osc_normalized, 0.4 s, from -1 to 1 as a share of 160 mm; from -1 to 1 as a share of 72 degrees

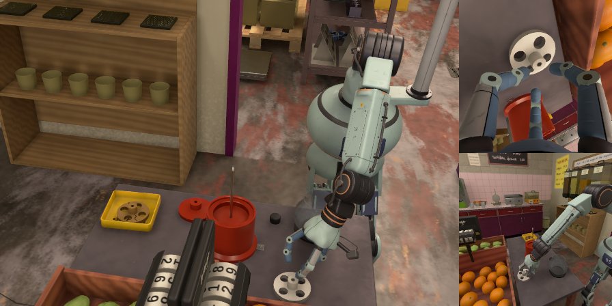R 600 -280 828, 16 -43 -89, 33 -83 46, 39, tips 0 -19 147, 28 16 147, -27 16 147. Camera 1507 -501 1786, -83 3 -56, 1 100 3

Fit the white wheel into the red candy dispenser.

[0.031, -0.006, -0.191, 0.000, 0.004, 0.034, 0.45, 0.000, 0.000, 0.000, 0.000, 0.000, 0.000, 0.000, 0.000, 0.000]
